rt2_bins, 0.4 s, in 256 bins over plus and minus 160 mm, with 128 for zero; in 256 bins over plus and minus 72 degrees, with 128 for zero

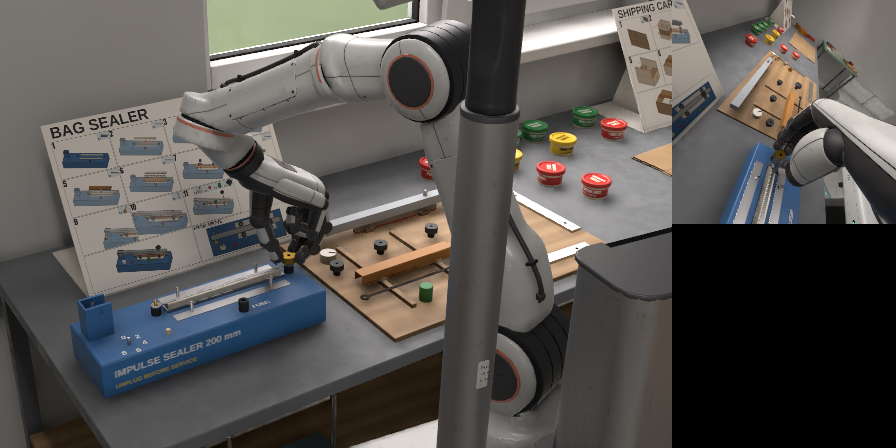R 559 94 103, 1 0 -100, 2 -100 0, 14, tips 23 48 176, 34 83 178, 8 84 178, -15 61 79, -31 59 72. Base. Camera -729 631 887, 80 -39 -47, -43 -90 1

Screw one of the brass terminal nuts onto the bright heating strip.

0 128 128 128 128 128 47 254 128 128 128 128 128 128 128 128 128 128 128 128 128 128 128 128 128 128
